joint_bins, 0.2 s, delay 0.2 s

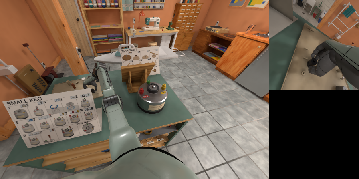R joints -44 61 46 36 -91 -64, 521 606 37, -1 3 -100, -40 91 3, 38, tips 19 28 148, 31 85 150, 8 85 150, -13 49 80. Torso joints 454. Base. Head 21 45. Camera 106 29 637, 66 25 -71, 36 -93 0

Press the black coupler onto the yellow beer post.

128 128 128 128 128 128 58 128 129 128 128 126 128 128 126 128 128 128 128 128 128 128 128 128 128
